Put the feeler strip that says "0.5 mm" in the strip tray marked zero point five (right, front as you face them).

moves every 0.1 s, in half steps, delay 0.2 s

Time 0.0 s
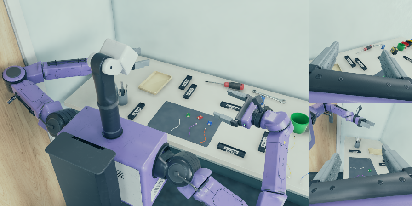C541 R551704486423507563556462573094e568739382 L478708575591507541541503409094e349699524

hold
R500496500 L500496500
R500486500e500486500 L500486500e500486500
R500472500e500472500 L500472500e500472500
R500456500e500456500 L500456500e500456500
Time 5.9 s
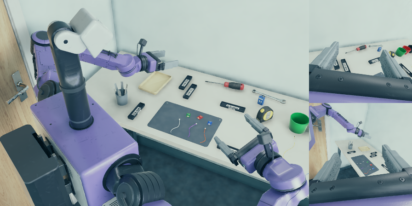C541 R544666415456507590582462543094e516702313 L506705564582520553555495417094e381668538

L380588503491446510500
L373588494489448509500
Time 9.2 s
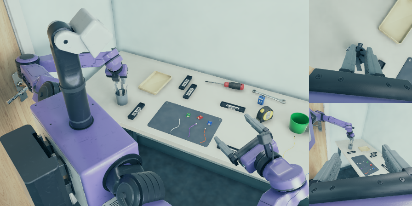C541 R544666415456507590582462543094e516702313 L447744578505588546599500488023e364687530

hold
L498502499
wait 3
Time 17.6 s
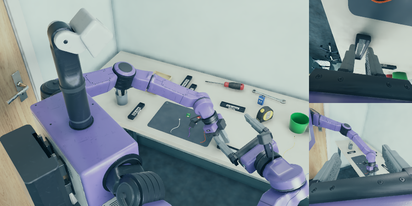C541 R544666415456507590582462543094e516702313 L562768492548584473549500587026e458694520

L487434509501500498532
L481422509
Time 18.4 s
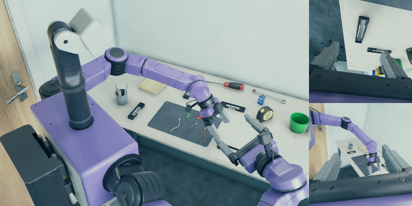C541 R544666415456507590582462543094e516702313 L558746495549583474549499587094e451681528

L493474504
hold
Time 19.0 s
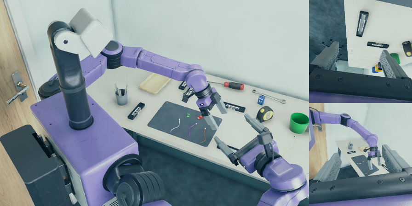C541 R544666415456507590582462543094e516702313 L555737497548583473549500587094e448676531

hold
hold
L502498501
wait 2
L500500500
hold
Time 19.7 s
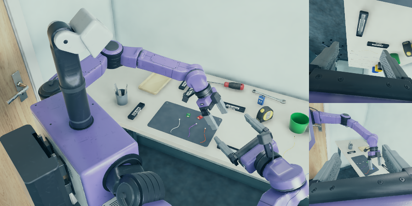C541 R544666415456507590582462543094e516702313 L555737497548583473549500587094e448676530

hold
hold
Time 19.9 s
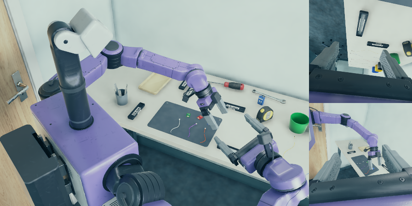C541 R544666415456507590582462543094e516702313 L555737497548583473549500587094e448676530

hold
hold
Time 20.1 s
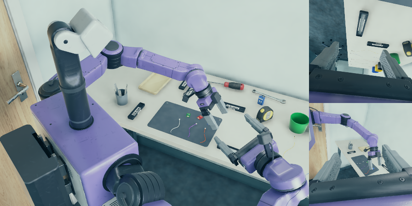C541 R544666415456507590582462543094e516702313 L555737497548583473549500587094e448676530

hold
hold
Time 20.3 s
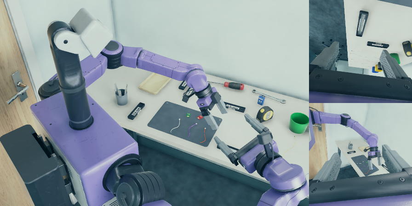C541 R544666415456507590582462543094e516702313 L555737497548583473549500587094e448676530

done
